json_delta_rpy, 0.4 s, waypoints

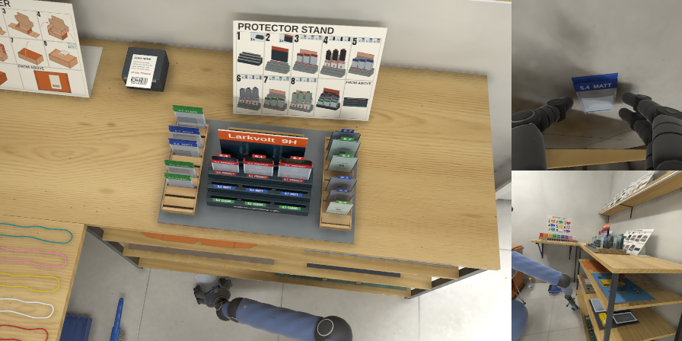R 804 157 32, 46 32 -83, -43 90 10, 80, tips 0 -52 177, 15 51 178, -15 50 178. Base. Camera 518 -47 2200, 36 0 -93, 1 -100 0

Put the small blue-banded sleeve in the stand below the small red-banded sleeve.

{"arm": {"position": {"x": 0.4, "y": -0.2, "z": -5.1}, "rotation": {"roll": -0.4, "pitch": -0.5, "yaw": 0.0}, "grip": 0.48, "thumb": {"thumb_x": 0.0, "thumb_y": 5.0, "thumb_z": 0.0}, "index": {"index_x": 0.0, "index_y": -4.0, "index_z": 0.0}, "middle": {"middle_x": 0.0, "middle_y": -4.0, "middle_z": 0.0}}}
